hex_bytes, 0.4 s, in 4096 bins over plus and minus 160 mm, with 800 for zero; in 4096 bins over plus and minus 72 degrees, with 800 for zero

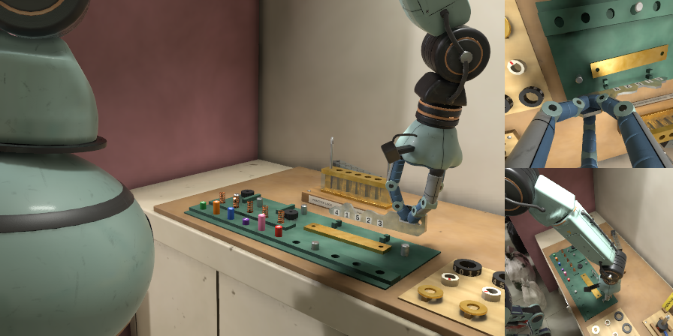R 249 277 761, -10 99 14, -10 -15 98, 0, tips 0 -6 145, 6 2 146, -10 7 146. Base. Camera 341, 0 26 97, 100 -1 0

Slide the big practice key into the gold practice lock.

5F06E06EE7CF73FA3AC308008557A77A77CC7738597CD781800800800
